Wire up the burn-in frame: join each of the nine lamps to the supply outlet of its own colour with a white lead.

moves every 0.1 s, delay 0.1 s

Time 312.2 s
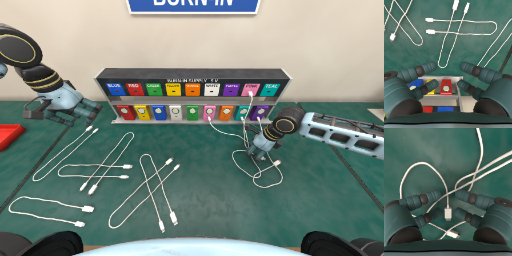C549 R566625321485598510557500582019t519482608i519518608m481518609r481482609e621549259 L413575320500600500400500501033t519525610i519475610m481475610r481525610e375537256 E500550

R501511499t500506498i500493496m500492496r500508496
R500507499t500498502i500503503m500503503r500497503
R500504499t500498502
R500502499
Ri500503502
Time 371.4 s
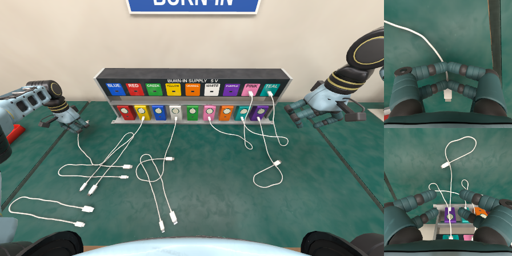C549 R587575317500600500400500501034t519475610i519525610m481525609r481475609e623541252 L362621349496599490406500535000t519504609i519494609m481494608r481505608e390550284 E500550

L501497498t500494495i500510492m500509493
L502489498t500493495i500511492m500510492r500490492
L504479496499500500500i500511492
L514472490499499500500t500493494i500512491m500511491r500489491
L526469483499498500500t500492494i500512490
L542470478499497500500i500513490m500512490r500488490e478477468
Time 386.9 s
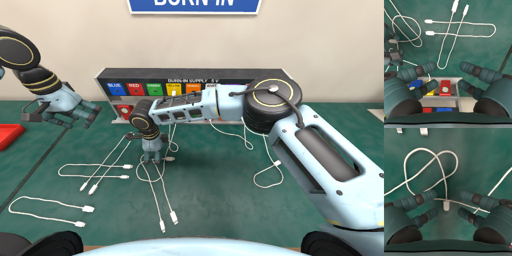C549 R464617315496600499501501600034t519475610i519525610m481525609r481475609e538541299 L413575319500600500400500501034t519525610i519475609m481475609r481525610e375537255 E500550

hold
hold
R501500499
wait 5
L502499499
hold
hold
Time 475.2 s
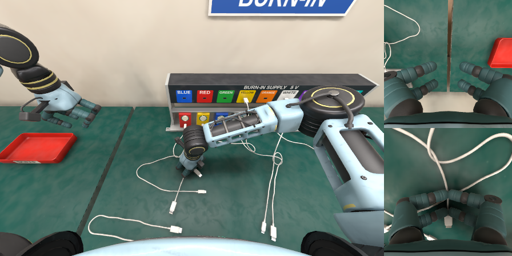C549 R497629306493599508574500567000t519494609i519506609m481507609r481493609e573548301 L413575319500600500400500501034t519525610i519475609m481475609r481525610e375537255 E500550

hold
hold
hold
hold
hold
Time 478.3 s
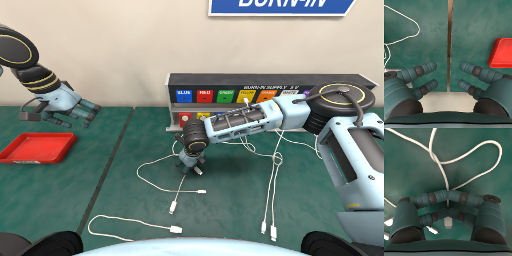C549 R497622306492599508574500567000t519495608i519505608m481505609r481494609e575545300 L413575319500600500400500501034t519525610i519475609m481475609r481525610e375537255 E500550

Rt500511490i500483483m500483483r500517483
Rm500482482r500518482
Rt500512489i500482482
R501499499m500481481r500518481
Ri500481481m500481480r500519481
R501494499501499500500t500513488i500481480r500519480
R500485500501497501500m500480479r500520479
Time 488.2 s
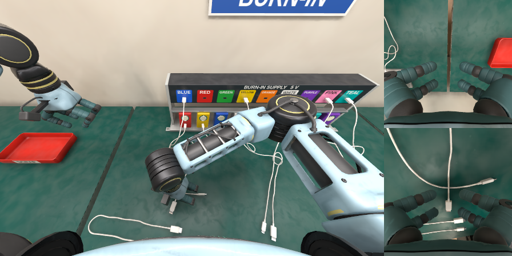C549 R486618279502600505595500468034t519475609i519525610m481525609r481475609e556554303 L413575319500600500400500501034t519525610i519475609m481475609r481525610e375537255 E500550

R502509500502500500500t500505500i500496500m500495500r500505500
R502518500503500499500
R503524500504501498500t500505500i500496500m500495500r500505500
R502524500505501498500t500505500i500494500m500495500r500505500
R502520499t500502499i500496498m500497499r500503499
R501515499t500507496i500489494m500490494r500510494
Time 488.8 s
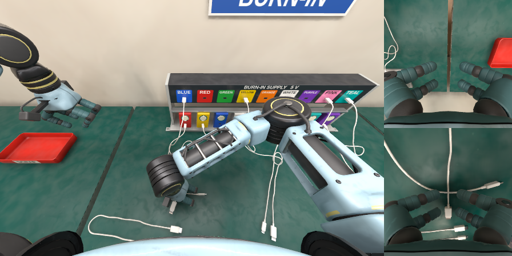C549 R486625279504600509594499467021t519482609i519519610m481519609r481481609e553556302 L413574319500600500400500501034t519525610i519475609m481475609r481525610e375537255 E500550

R501511499t500502499i500497498m500497499r500503499
R501508499t500505497i500493496m500493496r500507496
Rt500498502i500503503m500503503r500497503
hold
hold
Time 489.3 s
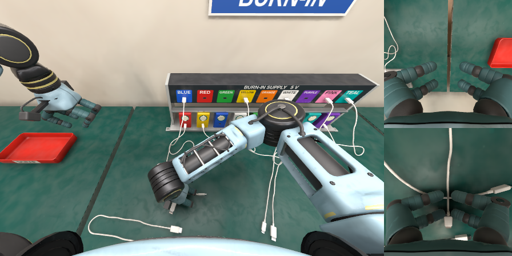C549 R486629279504599510594499467012t519485607i519513607m481513607r481486607e553558302 L413574319500600500400500501034t519525610i519475609m481475609r481525610e375537255 E500550

hold
Rm500503502r500497502
hold
Rt500505500i500495500m500497502r500503502
R501498499m500496501r500504501
R501496499t500505500i500495500
Rt500505500i500495500m500495500r500505500
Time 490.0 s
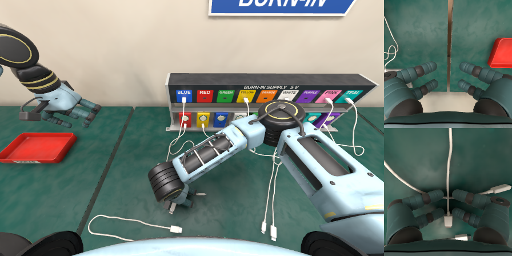C549 R486629279504599510594499467010t519487609i519513609m481514609r481486609e553558302 L413575319500600500400500501034t519525610i519475609m481475609r481525610e375537255 E500550

Rt500505500i500495500m500495500r500505500
Rt500505500i500495500m500495500r500505500
Rt500505500i500495500m500495500r500505500
Rt500501499i500498499m500498499r500502499
Rt500503498i500495497m500496497r500504497
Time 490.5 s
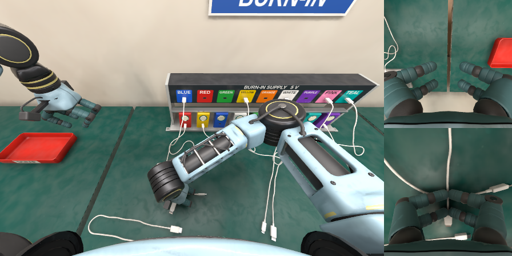C549 R486628279504599510594499467000t519494609i519507610m481507609r481494609e553557302 L413574319500600500400500501034t519525610i519475609m481475609r481525610e375537255 E500550

Rt500501499i500497498m500499499r500501499
Rt500502499i500497498m500498499r500502499
hold
Rm500499499r500501499
hold
Rt500501499i500498498
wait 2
Rt500500499i500499498m500500499r500500499
Rt500497500i500502500m500503500r500497500
Rt500494500i500506500m500507500r500493500
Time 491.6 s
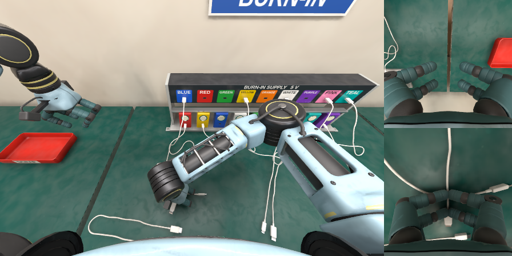C549 R486628279504599510594499467000t519493609i519507609m481506608r481494608e553557302 L413574319500600500400500501034t519525610i519475609m481475609r481525610e375537255 E500550

Rt500494500m500508501r500492501
Rm500505501r500495501
hold
hold
R501499500
hold
Rt500501500m500499500r500501500
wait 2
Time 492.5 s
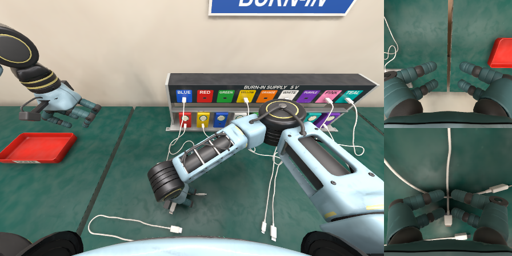C549 R486628279504599510594499467009t519488609i519513609m481513609r481487609e553557302 L413574319500600500400500501034t519525610i519475609m481475609r481525610e375537255 E500550

Rt500504500i500495500m500495500r500505500
hold
Rt500504500i500495500m500495500r500505500
Rt500504500i500495500m500495500r500505500
Rt500504500i500496500m500496500r500504500
Rt500503498i500494496m500494496r500506496
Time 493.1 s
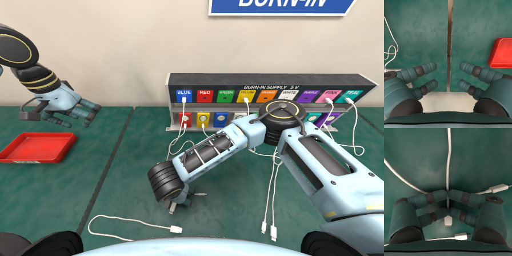C549 R486628279504599510594499467000t519493609i519507609m481507609r481493609e553557302 L413574319500600500400500501034t519525610i519475609m481475609r481525610e375537255 E500550

Rt500505496i500491493m500492493r500508493
Rt500502498i500496497m500496497r500503497
Rt500500499i500499499m500499498r500501498
Rt500499500
Ri500499499m500500499r500501499
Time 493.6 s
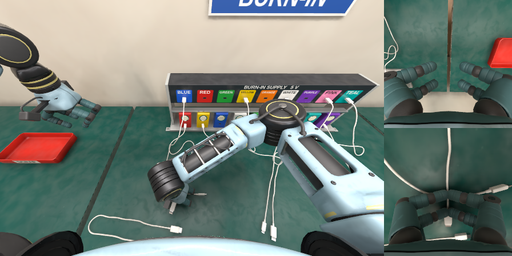C549 R486628279504599510594499467000t519494608i519506609m481506609r481494609e553557302 L413574319500600500400500501034t519525610i519475609m481475609r481525610e375537255 E500550

Ri500499499m500500499r500500499
hold
hold
Rt500501500
hold
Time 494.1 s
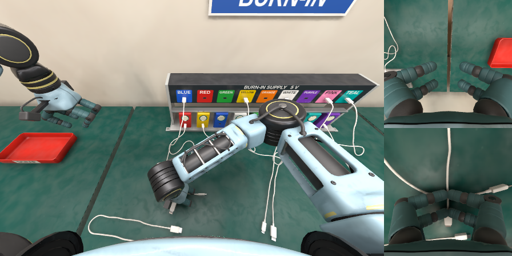C549 R486628279504599510594499467000t519492608i519506609m481506608r481494608e553557302 L413574319500600500400500501034t519525610i519475609m481475609r481525610e375537255 E500550

Rm500501500
Rt500501499r500499500
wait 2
Ri500499499m500501500r500499500
Rt500498500i500502499m500504500r500496500
Rt500495501i500506500m500507501r500493501
Rt500494501i500507501m500507501r500493501
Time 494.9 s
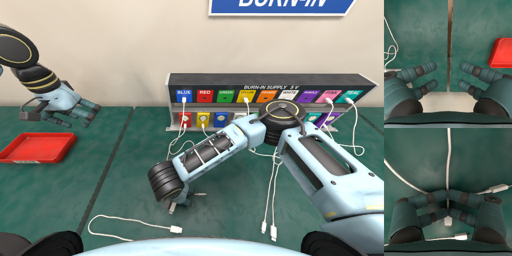C549 R486628279504599510594499467000t519492608i519507608m481509608r481491608e553557302 L413574319500600500400500501034t519525610i519475609m481475609r481525610e375537255 E500550

Ri500505501
Rm500502500r500498500
hold
R501500499m500499500r500501500
R501501499
hold
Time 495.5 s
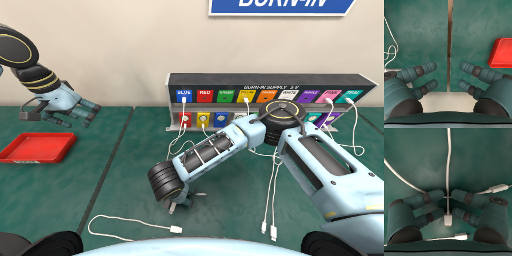C549 R486628279504599510594499467010t519487609i519513609m481514609r481486609e553557302 L413574319500600500400500501034t519525610i519475609m481475609r481525610e375537255 E500550

Rm500499500
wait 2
Rt500505500i500495500m500495500r500505500
hold
Rt500505500i500495500m500495500r500505500
R501500499t500505500i500495500m500495500r500505500
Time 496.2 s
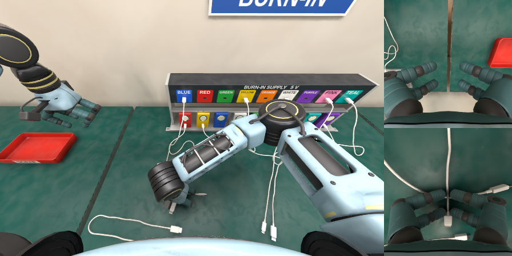C549 R486628279504599510594499467002t519491609i519509609m481510609r481490609e553557302 L413575319500600500400500501034t519525610i519475609m481475609r481525610e375537255 E500550

Rt500505500i500495500m500495500r500505500
Rt500502499i500497499m500498499r500502499
Rt500503497i500495496m500496497r500504497
Rt500504497i500494496m500496497r500504497
hold
Rm500495498r500505498
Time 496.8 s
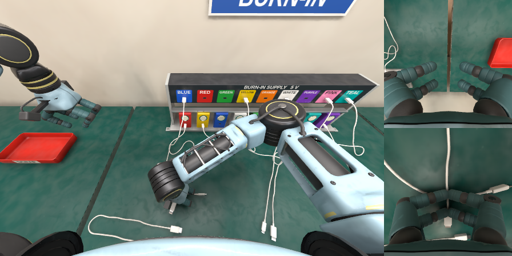C549 R486628279504599510594499467000t519494609i519506609m481506608r481494608e553557302 L413575319500600500400500501034t519525610i519475609m481475609r481525610e375537255 E500550

Rt500504497i500494496m500495497r500505497
Ri500493495m500494496r500506496
hold
Rt500505496i500492494m500493495r500507495
Rm500493494r500507494
Rt500506496i500491493m500492494r500508494
hold
Rt500506495i500490492m500491493r500509493
Ri500489492m500490492r500510492
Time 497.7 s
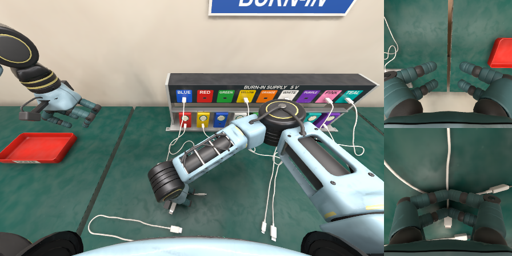C549 R486628279504599510594499467000t519495609i519505609m481505609r481494609e553557302 L413574319500600500400500501034t519525610i519475609m481475609r481525610e375537255 E500550

Rt500507495
Ri500488491m500489491r500511491
R500498499t500507494i500488490
R500495499t500508494m500488490r500512490
R500489499i500487489
R501484499t500508493m500487489r500513489
R501480499t500509493i500486488m500487488r500513488
R501480499m500486488r500514488
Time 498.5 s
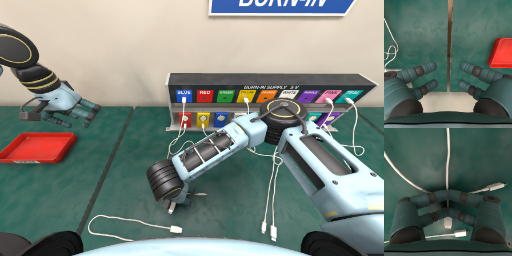C549 R486625279504599510594500467000t519495608i519505609m481505609r481494609e553556302 L413575319500600500400500501034t519525610i519475609m481475609r481525610e375537255 E500550

R501484499t500509492i500485487m500486487r500514487
R501490499t500510492i500485486r500515487
R501495499m500485486r500515486
Rt500510491i500484485
Rm500484485r500516485
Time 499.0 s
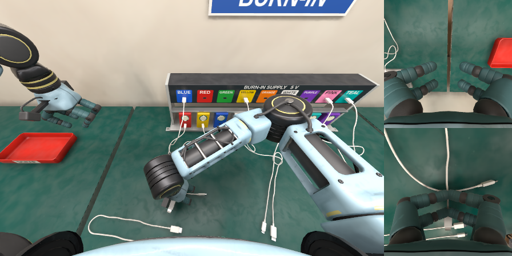C549 R486620279504599510594499467000t519495608i519505609m481505609r481494609e554554302 L413575319500600500400500501034t519525610i519475609m481475609r481525610e375537255 E500550

Rt500511491i500483484m500484484r500516484
Rt500511491m500483484r500517484
R501494500t500511490i500482483m500483483r500517483
R501485501501502500500t500512490i500482482m500483482r500518482
R503475504501509500500m500482482
R506469510501518499500t500512489i500481481m500482481r500518481
R510468516501529499500i500481480r500519480
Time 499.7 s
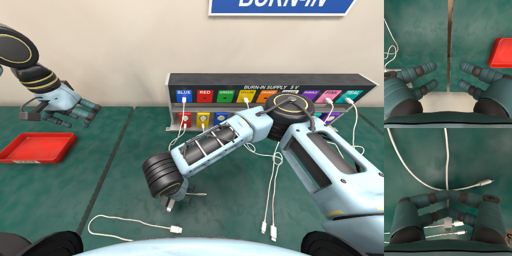C549 R486617279504599511594500465000t519495608i519505609m481505609r481495609e554552302 L413575319500600500400500501034t519525610i519475609m481475609r481525610e375537255 E500550

R513469522501537499500m500481480
R514472525501543499500t500513488i500480479m500481479r500519479e514487500
R515473527501546498500m500480479r500520479e515487500
R515475528501548498500t500513487i500480478m500480478r500520478e513486499
R516476528500548498500t500514487i500480477m500480477r500520477
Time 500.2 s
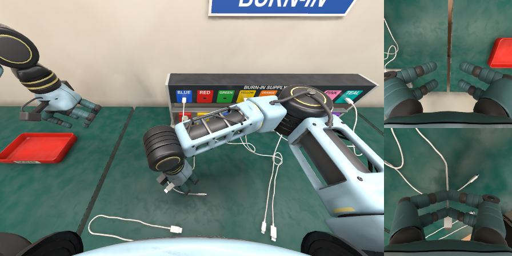C549 R491604289511599507562499422000t519496608i519505609m481505609r481495609e560547302 L413575319500600500400500501034t519525610i519475609m481475609r481525610e375537255 E500550

R516476528500548498500i500479477m500479477r500521477
R516475529500548498500
R516475529500548498500
R516476529500548498500
R516476528500548498500r500521476e514481496
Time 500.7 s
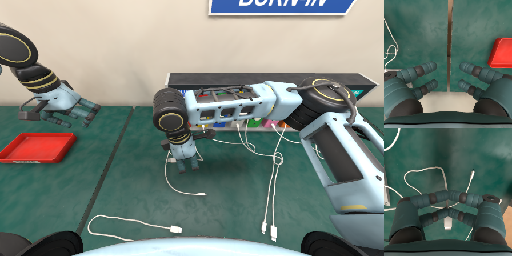C549 R497594300515599498502498400000t519496608i519505609m481505609r481495609e566542302 L413574319500600500400500501034t519525610i519475609m481475609r481525610e375537255 E500550

R516477528500548499500e514477495
R516476528500548499500e514476494
R516476528500548499500e512483495
R517476528499548499500e512487495
R517476528499548499500
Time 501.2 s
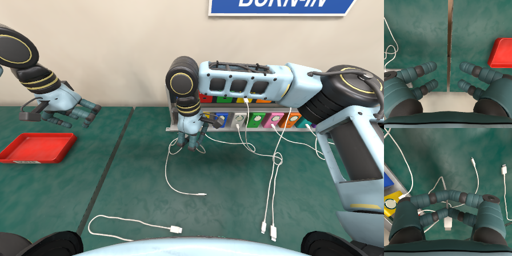C549 R503586310513599489446498416000t519496608i519505609m481505609r481495609e571536300 L413575319500600500400500501034t519525610i519475609m481475609r481525610e375537255 E500550

R517476529499548499500
R517477529499548500500
R517481533499547500500
R516487538499545500500e504495498
R514497541499538500500e498500501
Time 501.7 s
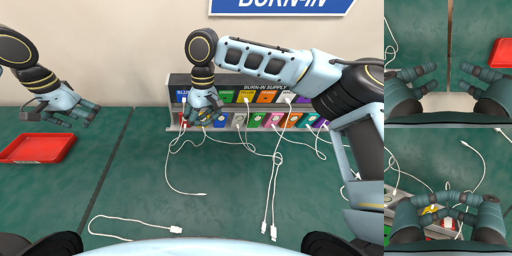C549 R509577321504598481406497466000t519496608i519505609m481505609r481495609e575533298 L413575319500600500400500501034t519525610i519475609m481475609r481525610e375537255 E500550

R510508541499526500500e492503503
R506515535499515500500
R503517526
R502513517
R501509510
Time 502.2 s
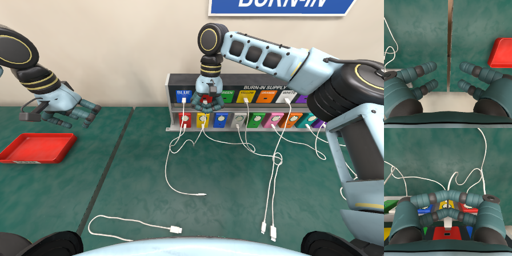C549 R512580336497598479400497501000t519496608i519505609m481505609r481495609e573535299 L413575319500600500400500501034t519525610i519475609m481475609r481525610e375537254 E500550

hold
R501502502501500500500
hold
hold
hold
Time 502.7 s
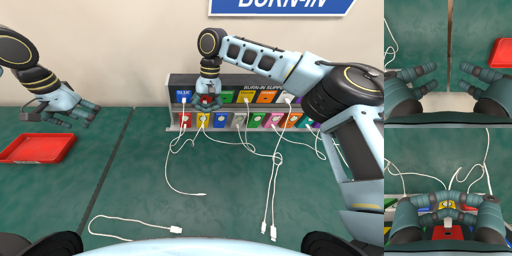C549 R513582339497598479400497502000t519496608i519505609m481505609r481495609e571536300 L413575318500600500400500501034t519525610i519475609m481475609r481525610e375537254 E500550

hold
R501499501
R502500504
R502500506
R501501506
R501502505
R501502504
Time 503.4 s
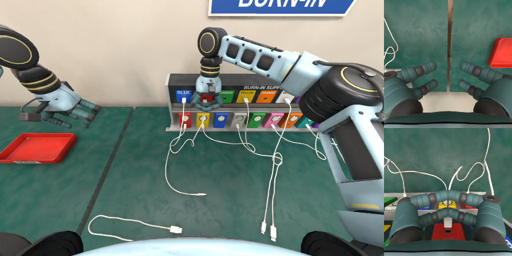C549 R513582341497598479400497502000t519496608i519505609m481505609r481495609e570536300 L413575318500600500400500501034t519525610i519475609m481475609r481525610e375537254 E500550

R501502504
R501501504
R501500504
R501499504
R501499505
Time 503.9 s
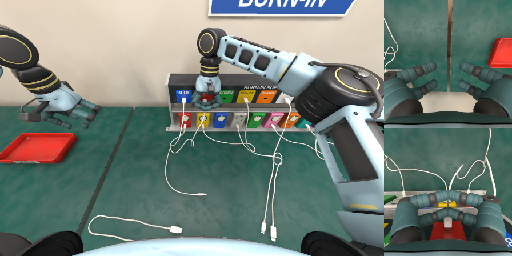C549 R513583343497598479400497502000t519496608i519505609m481505609r481495609e568537300 L413575319500600500400500501034t519525610i519475609m481475609r481525610e375537254 E500550

R501499506m500479476
R501500507
R502500507
R502500506
hold
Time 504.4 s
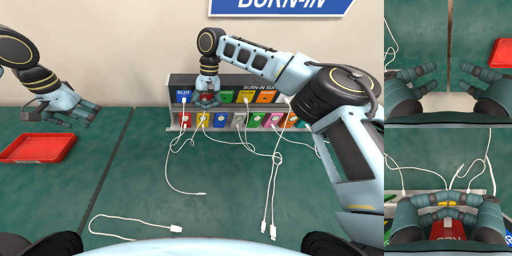C549 R513583345497598479400497501000t519496608i519505609m481505609r481494609e567537301 L413575319500600500400500501034t519525610i519475609m481475609r481525610e375537255 E500550

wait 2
Ri500480477m500480476r500520476
R501500502t500506493i500487486m500487485r500513485
R501500501t500492499i500505496m500504496r500496496
Rt500484501i500519500m500518500r500482500
Rt500485502i500520502m500521501r500479501
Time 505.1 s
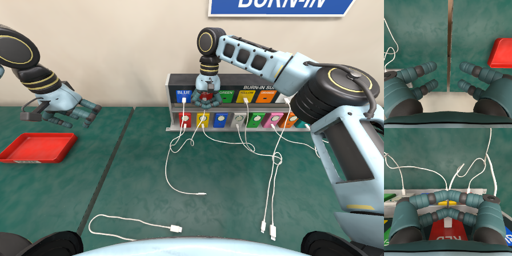C549 R513583346497598480400497502000t519492606i519506606m481506607r481493607e567537301 L413575319500600500400500501034t519525610i519475609m481475609r481525610e375537255 E500550

R501499497t500486503m500519503r500481503
R501497490501500500500m500510501r500491501
R501496483502500500500m500503501r500498501
R501496473503501500500
R500498463503503500500e527494493
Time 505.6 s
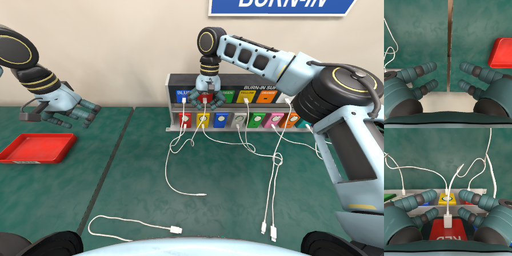C549 R513583343497598481400497502033t519475610i519524609m481525609r481475609e570536300 L413575318500600500400500501034t519525610i519475609m481475609r481525610e375537254 E500550

R498501451503509499500e529494492
R495506442502517499500e531495490
R492513440502525499500m500499500e527498491
R490519442502531499500e523500492
R488524446501536499500e516500494
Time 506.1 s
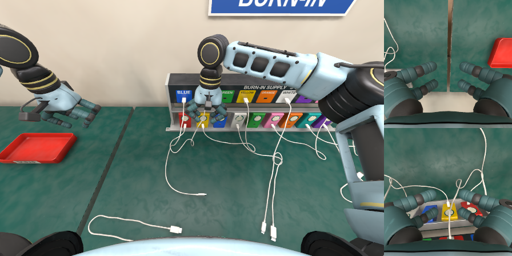C549 R511584326496599486401498516033t519475610i519525609m481525610r481475610e580534297 L413575318500600500400500501034t519525610i519475609m481475609r481525610e375537254 E500550

R487527450501538499500e511500496
R487529452501540499500e505500498
R486529453501540499500e500500500
R486529454501541499500e496497501
R486529454501540499500
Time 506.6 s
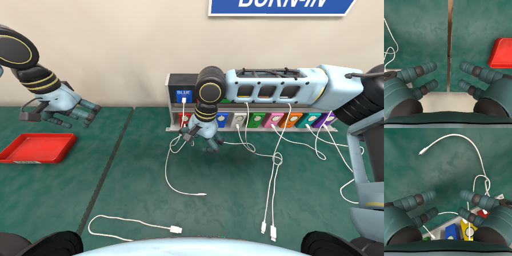C549 R504595306492599492424499565033t519475610i519525609m481525610r481475610e583534295 L413575319500600500400500501034t519525610i519475609m481475609r481525610e375537255 E500550

R486529454501540498500
R486529454501540498500
R487530455500540498500
R488530457500539498500
R493530462500535498500
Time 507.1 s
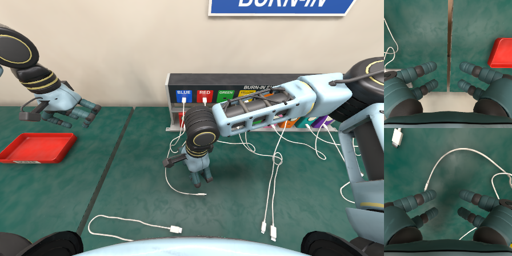C549 R499606291493600498463499593033t519475610i519525609m481525610r481475610e577532297 L413575319500600500400500501034t519525610i519475609m481475609r481525610e375537255 E500550

R497527468500528498500
R502523478500519499500e485505504
R505519487e493504502
R506513494500505500500
R505508498
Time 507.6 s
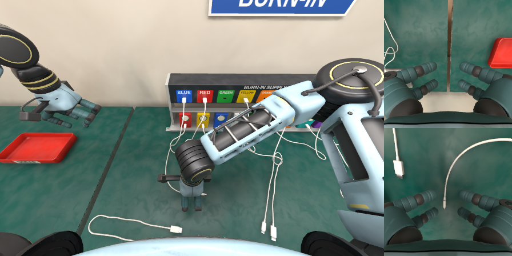C549 R497616279495600501498499600033t519475610i519525609m481525610r481475610e569534300 L413575319500600500400500501034t519525610i519475609m481475609r481525610e375537255 E500550

hold
hold
R502500499
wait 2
R501500499
R502501500
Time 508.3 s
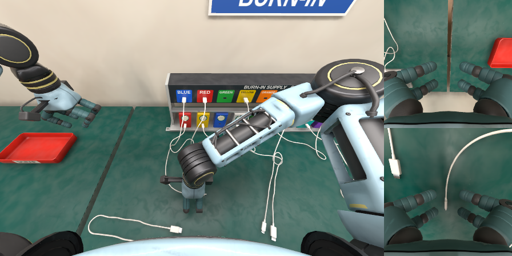C549 R499618279495600500500500600033t519475610i519525609m481525610r481475610e569534300 L413574319500600500400500501034t519525610i519475609m481475609r481525610e375537255 E500550

R507508502500501500500
R512515504500502501500
R513520504
R511522503500502501500
R507519501500501501500
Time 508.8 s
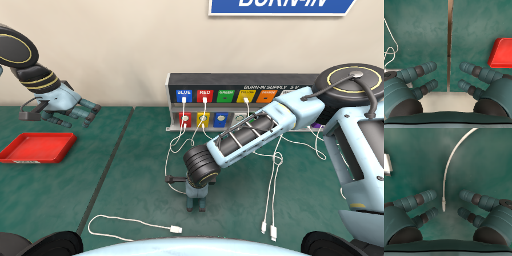C549 R501622280494600500501500600033t519475610i519525609m481525610r481475610e571536300 L413574319500600500400500501034t519525610i519475609m481475609r481525610e375537255 E500550

R504515501
R502510502500500501500
R501506504500500501500
R501502505
R501501506500500501500
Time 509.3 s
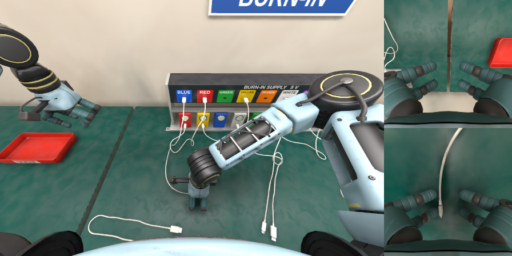C549 R503627282493600500502500600033t519475610i519525609m481525610r481475610e573540300 L413574319500600500400500501034t519525610i519475609m481475609r481525610e375537255 E500550

R501500507500500501500
R501500507500500502500
R501499505
R501497503
R500491500500500501500
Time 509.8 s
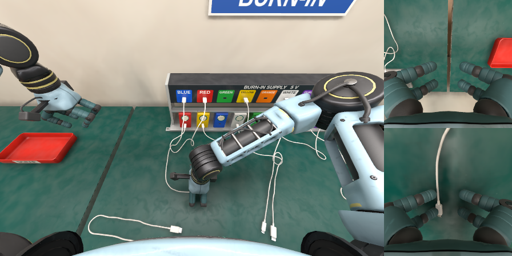C549 R503627284492600500502500600033t519475610i519525609m481525610r481475610e575540300 L413574319500600500400500501034t519525610i519475609m481475609r481525610e375537255 E500550

R498484497
R494479491500500501500e499487499
R490477487500500501500
R489481486500500501500
R491486488
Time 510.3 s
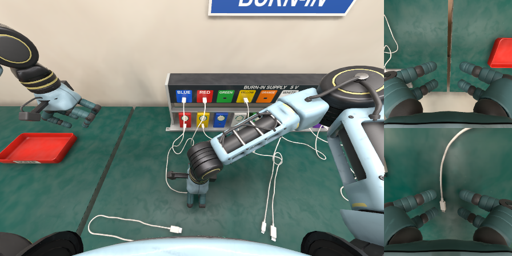C549 R500621282490600500502500600033t519475610i519525609m481525610r481475610e574537299 L413575319500600500400500501034t519525610i519475609m481475609r481525610e375537255 E500550

R494491492
R497495495
R498497497
hold
hold
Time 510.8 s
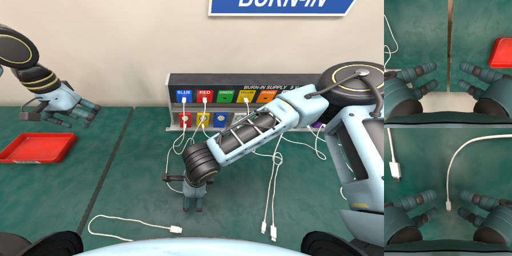C549 R498618280490600500502500600033t519475610i519525609m481525610r481475610e572535300 L413575319500600500400500501034t519525610i519475609m481475609r481525610e375537255 E500550

hold
hold
hold
hold
hold
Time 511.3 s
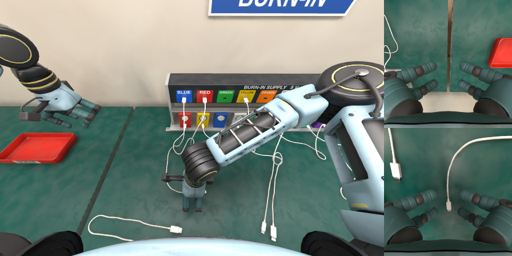C549 R498618280490600500502500600033t519475610i519525609m481525610r481475610e572535300 L413575319500600500400500501034t519525610i519475609m481475609r481525610e375537255 E500550

hold
hold
hold
R501509498500497500500t500508499i500495500m500496499r500509499
R501517498500494500500t500509499
R501523498501493501500t500506499i500495500m500495499r500505499
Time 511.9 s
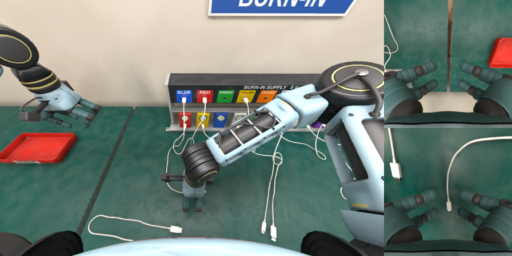C549 R498619280490600500501501600028t519479610i519523609m481523610r481478610e571537300 L413575319500600500400500501034t519525610i519475609m481475609r481525610e375537255 E500550

R501523499t500504500i500495500m500495500r500504500
R501520499i500496500m500495500
R501516499t500501499i500498499m500498499r500503499
R501512499t500504497i500494496m500494496r500507496
R501508499t500500501i500499500m500498500r500501500
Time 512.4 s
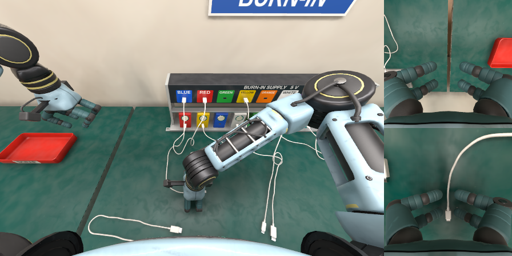C549 R498627279490599500496500600017t519484609i519517609m481517609r481484609e570540301 L413575319500600500400500501034t519525610i519475609m481475609r481525610e375537255 E500550

R501505499t500499501m500499501r500499501
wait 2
Rr500498501
hold
Rm500501502r500497502
Rt500505500i500495500m500496501r500503501
R501500499
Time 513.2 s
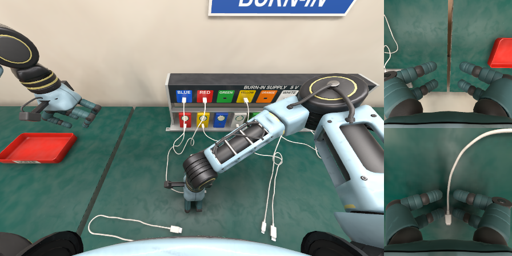C549 R498629279490599500496500600016t519484609i519516609m481515608r481486608e569541301 L413575319500600500400500501034t519525610i519475609m481475609r481525610e375537255 E500550

R500499499t500505500m500496501r500504501
Rt500505500i500495500m500496501r500504501
Rt500505500i500495500m500496500r500504500
Rt500505500i500495500m500495500r500505500
Rt500504500i500495500m500495500r500505500
